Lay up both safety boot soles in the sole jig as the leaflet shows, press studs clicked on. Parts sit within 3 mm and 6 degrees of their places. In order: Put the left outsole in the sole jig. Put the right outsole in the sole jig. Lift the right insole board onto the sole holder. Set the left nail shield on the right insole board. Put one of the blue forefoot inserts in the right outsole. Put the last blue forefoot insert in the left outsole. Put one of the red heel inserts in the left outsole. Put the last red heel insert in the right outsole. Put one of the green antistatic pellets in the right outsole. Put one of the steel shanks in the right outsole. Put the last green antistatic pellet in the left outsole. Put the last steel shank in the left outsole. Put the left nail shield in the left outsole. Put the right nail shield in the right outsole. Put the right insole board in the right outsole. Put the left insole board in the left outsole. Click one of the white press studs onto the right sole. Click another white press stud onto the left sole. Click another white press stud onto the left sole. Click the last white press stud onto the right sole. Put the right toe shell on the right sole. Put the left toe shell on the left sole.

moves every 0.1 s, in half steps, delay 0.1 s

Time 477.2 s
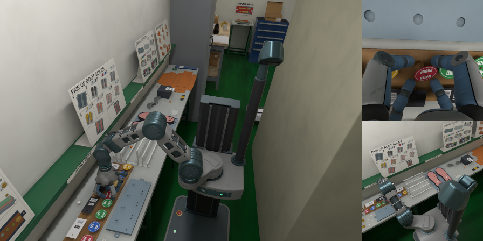C534 R418745437504599489420497441050t500466658i534500658m500535658r466500658e476641444

Ri499500501r501500501
hold
Ri499500500r501500500
Ri498500500r502500500
Ri498500500r503500500
Ri498500500r502500500
Ri498500500r503500500
Ri497500499r503500499
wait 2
Ri498500500
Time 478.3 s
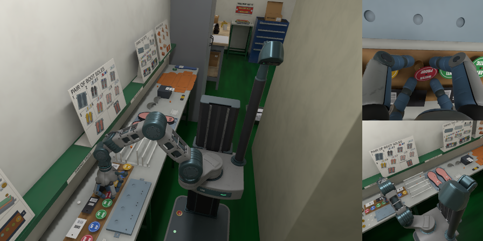C534 R418745437504599489420496441050t500466658i530500658m500535658r471500658e476641444

hold
R502500500
R504500498
R506500496r501500500
R506500496
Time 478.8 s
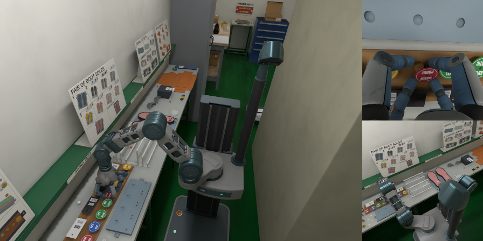C534 R419745437504599489420496441050t500466658i528500658m500535658r471500658e477641444

R506500496
hold
hold
hold
R498498502
